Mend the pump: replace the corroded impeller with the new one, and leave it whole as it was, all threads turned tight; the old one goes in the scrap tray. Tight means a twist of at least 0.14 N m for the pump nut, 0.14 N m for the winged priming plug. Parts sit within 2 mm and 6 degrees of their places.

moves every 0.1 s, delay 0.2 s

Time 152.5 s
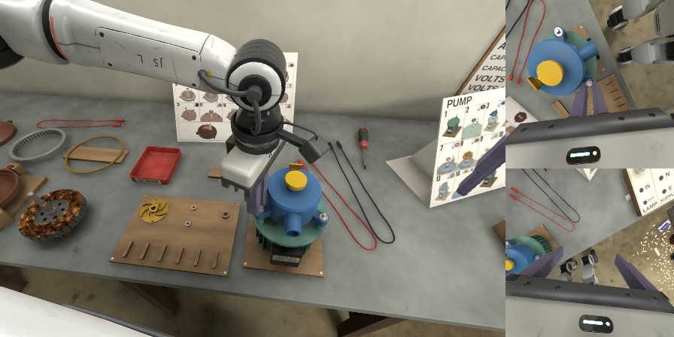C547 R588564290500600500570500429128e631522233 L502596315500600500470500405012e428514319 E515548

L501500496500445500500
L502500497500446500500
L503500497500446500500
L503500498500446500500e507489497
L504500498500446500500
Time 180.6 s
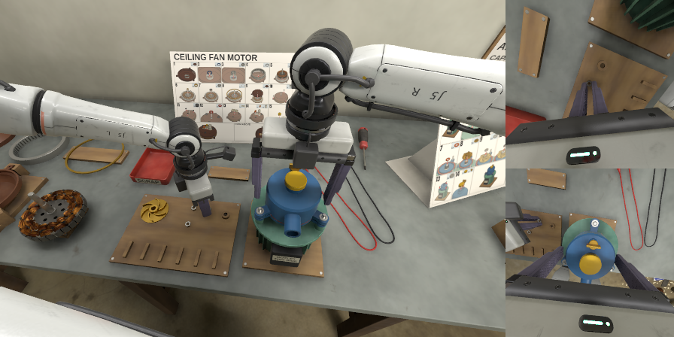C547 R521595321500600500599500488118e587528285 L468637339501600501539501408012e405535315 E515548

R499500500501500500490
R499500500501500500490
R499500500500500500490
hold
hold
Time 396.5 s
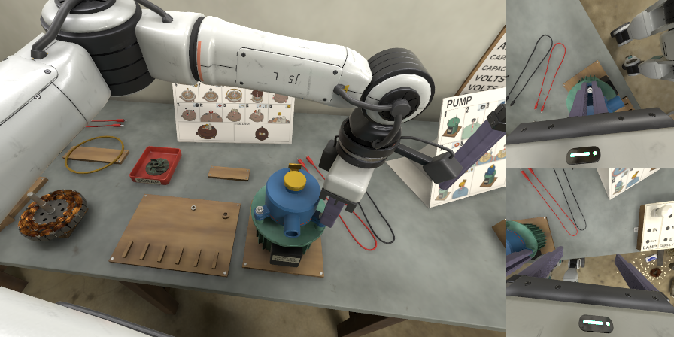C547 R594572305500600500593500463128e629524241 L537596309500600500429500430012e462522319 E515548

L495500499501554501500
L496500500501542500510
L498500500500520500506
hold
hold
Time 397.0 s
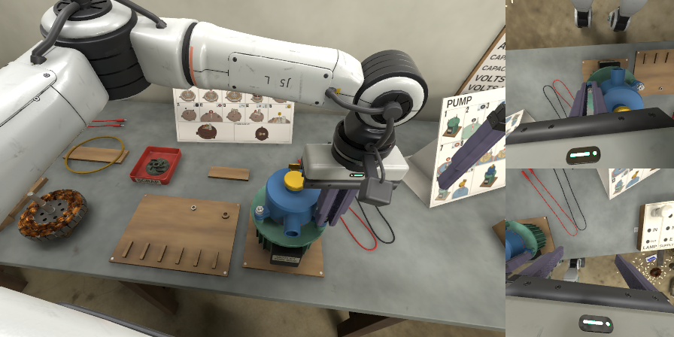C547 R594572305500600500593500463128e629524241 L535596308501600500401501513012e460523320 E515548

hold
hold
L501500500500487500500
L503500500500465500500
L504500501500450500500
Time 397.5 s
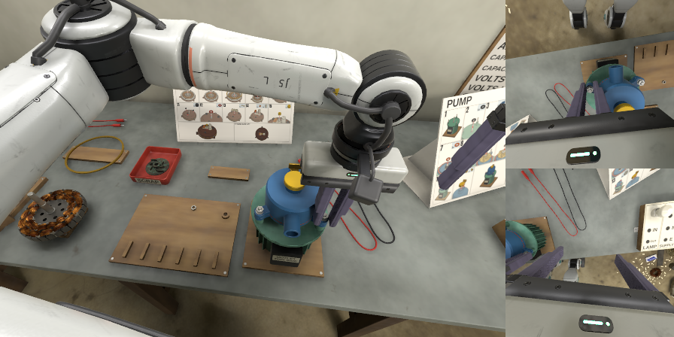C547 R594572305500600500593500463128e629524241 L535596308500600500401500510018e460523320 E515548

L504500502500446500500
L504500502500446500500
L503500502500446500500
L502500503500445499500
L502500504500445499500e501491498
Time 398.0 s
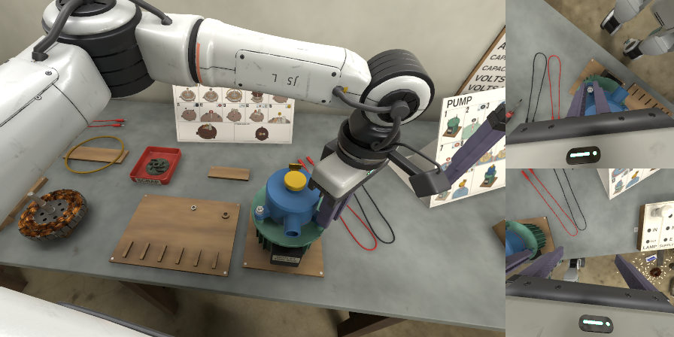C547 R594572305500600500593500463128e629524241 L537596309500600500434500425018e463521319 E515548

L501500505500446500500
L500500504500446500500
L499500503500458500482
L499500502500481500500
L500500500500496500500
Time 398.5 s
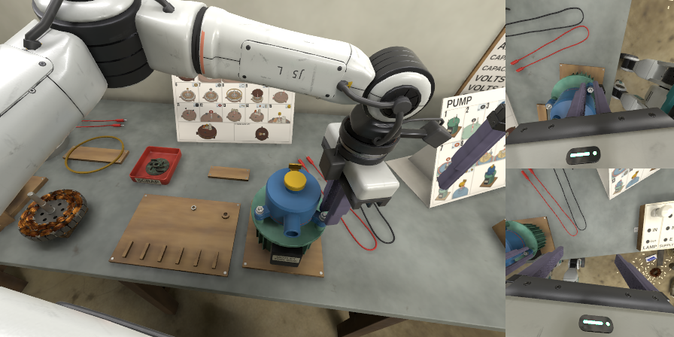C547 R594572305500600500593500463128e629524241 L537596311500600500530500405018e463517318 E515548

L500500500
L500500499500513500500
L501500497500535500500
L500500496500549500500
L500500496500554500500
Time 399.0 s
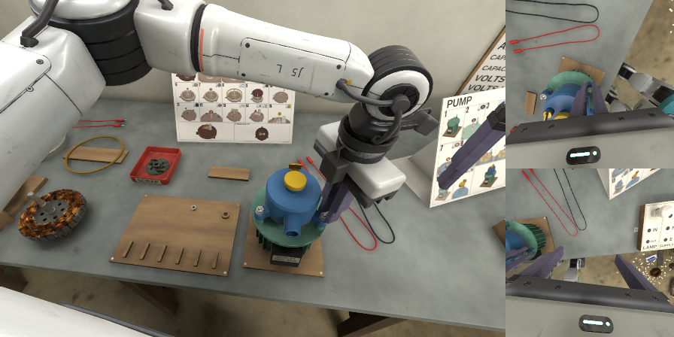C547 R594572305500600500593500463128e629524241 L537596311500600500524500403012e463518318 E515548

L499500496500554500500
L498500496500554500500
L497500497500555500500
L497500497500554500500
L496500498500554500500
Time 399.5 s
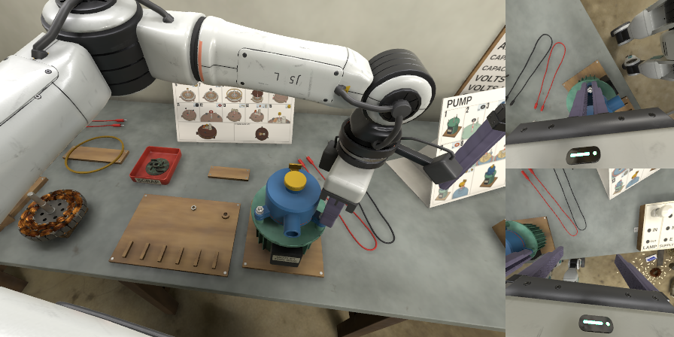C547 R594572304500600500593500463128e629524241 L536596309500600501429500430012e462522319 E515548

L496500499500555500500
L497500499500542501500e497501501
L498500500500519501500
hold
hold
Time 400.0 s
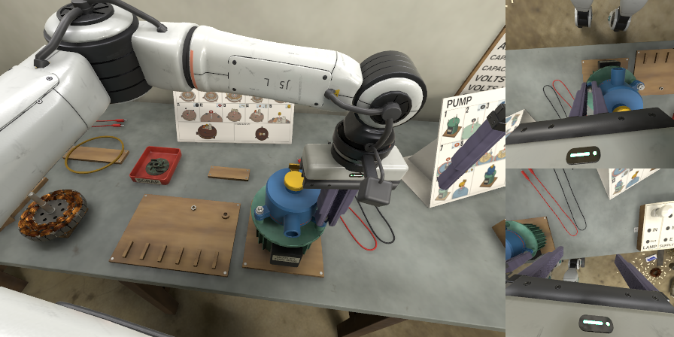C547 R594572305500600500593500463128e629525241 L535596308500600500401500511012e460524320 E515548

L500500500500500500500
L500500500500500500510
L500500500500500500506
hold
hold
L499500500500488500500
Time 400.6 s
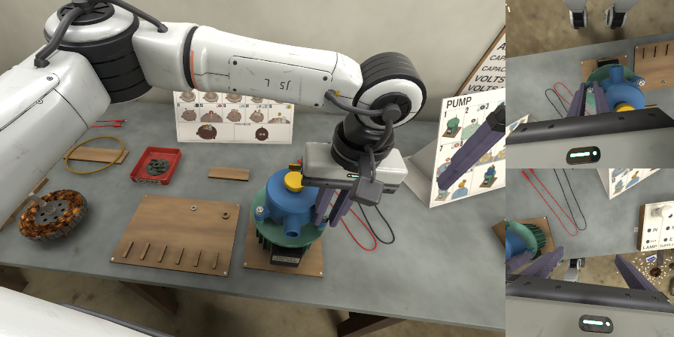C547 R594572305500600500593500463128e629525241 L535596308500600500401500512021e460524320 E515548

L502500500500466500500
L504500501500450500500
L505500501500446500500
L504500502500446500500e502493498
L503500503500446499500e502492498
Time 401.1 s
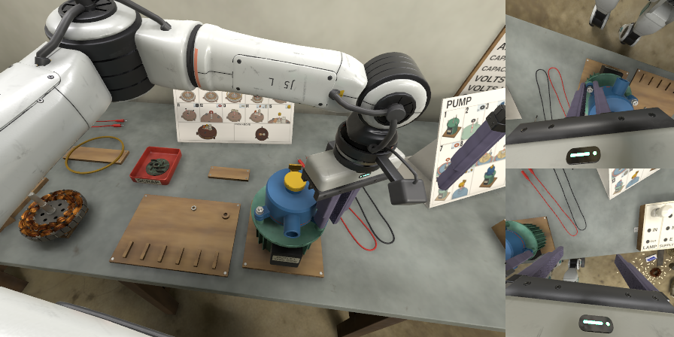C547 R594572305500600500593500463128e629525241 L536597308500600500414500449018e462523319 E515548

L502500504500445499500
L501500504500445500500
L501500504500446500500
L500500504500446500500
L499500503500458500482
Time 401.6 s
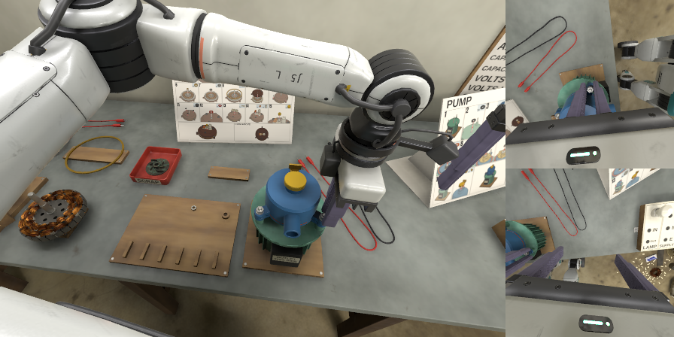C547 R594572305500600500593500463128e629524241 L537596310500600500502500400018e463519318 E515548

L500499502500480499500
hold
L500500500
L500500499500512500500
L500500498500533500500
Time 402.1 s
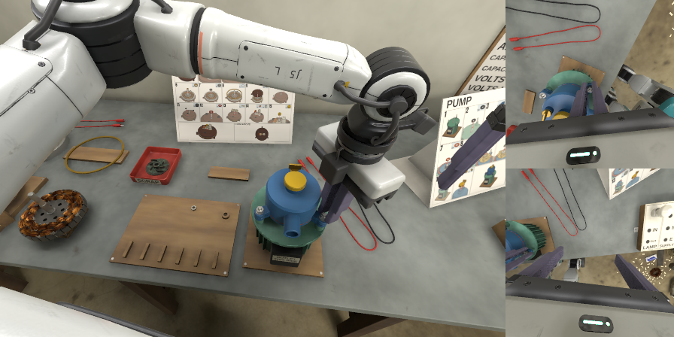C547 R594572305500600500593500463128e629524241 L537596311500600500537500407012e463518318 E515548

L500500496500547500500
L500500496500551500500
L499500496500551500500
L498500496500551500500e498502501
L497500497500551501500
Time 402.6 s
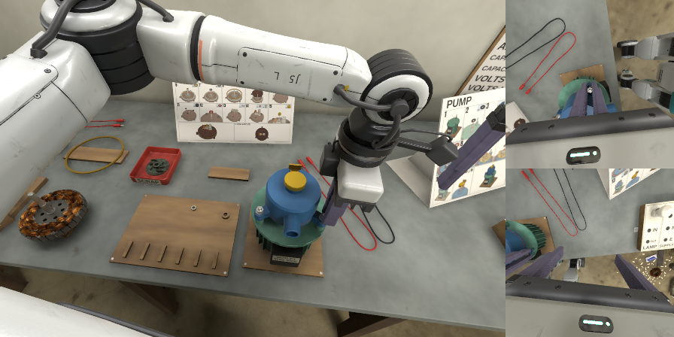C547 R594572304500600500593500463128e629525241 L537596309501600500451500413012e462521319 E515548

L497500497500551501500
L497500498500540500510
L499500499500519500506
hold
L500500500500501500500
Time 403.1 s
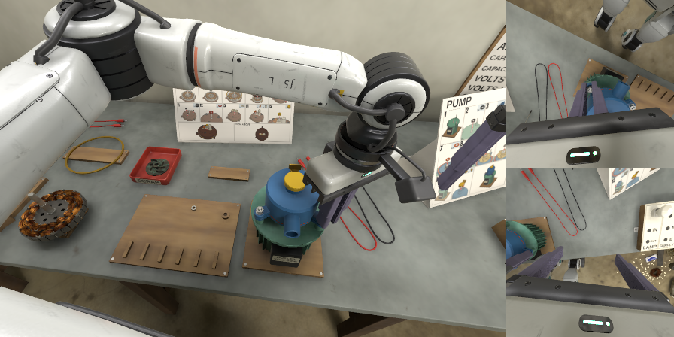C547 R594572304500600500593500463128e629525241 L536597308500600500408500460012e462523319 E515548

L499500502500490500500
L499500504500471500500
L500500504500459500500
L501500503500455500500
L501500501500455500500
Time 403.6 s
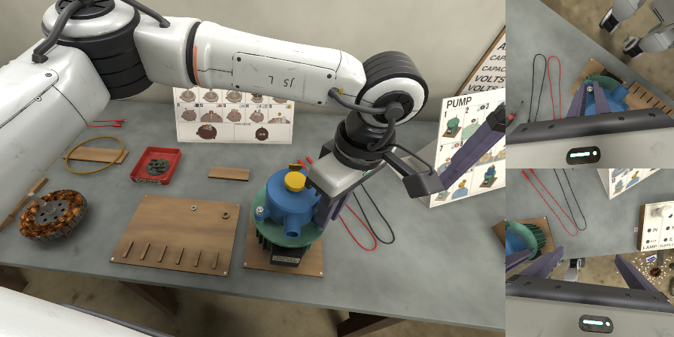C547 R594572305500600500593500463128e629525241 L536597310500600500435500424018e461522319 E515548

L500500501500455500500
L500499502500465500482e499494499
L500499501500484499500
hold
L500501500500500500500
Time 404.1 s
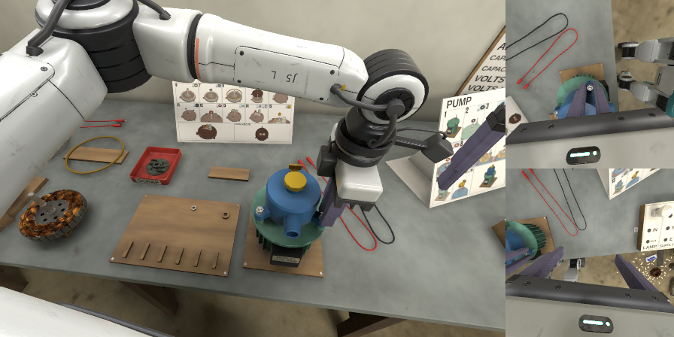C547 R594572305500600500593500463128e629525241 L536596310500600500487500401012e462520319 E515548

L500501500500513501500
L500501499500536500500
L499501498500551500500
L499501498500556500500
L499500499500545500500
